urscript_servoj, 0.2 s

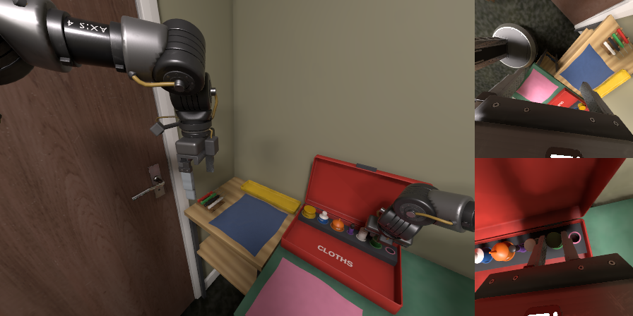R joints 97 38 -115 86 -60 -27 -18, 683 -381 74, 51 -25 -82, -43 -90 0, 29. L joints 144 20 -123 102 -69 47 75, 484 191 363, 0 0 -100, 100 0 0, 110. Torso joints 685. Base. Camera 140 20 612, 87 20 -45, 22 -98 0
servoj([1.6963, 0.6579, -2.0076, 1.5044, -1.0456, -0.4628, -0.3098]) # right
rq_move(188) # right
servoj([2.5220, 0.3500, -2.1523, 1.7759, -1.2111, 0.8225, 1.3129]) # left
rq_move(0) # left
set_torso([0.685])
set_base([0.000, 0.000, 0.0000])

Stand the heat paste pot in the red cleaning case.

servoj([1.6839, 0.6576, -2.0093, 1.5010, -1.0340, -0.4707, -0.3136]) # right
rq_move(197) # right
set_base([0.000, 0.000, -0.0001])
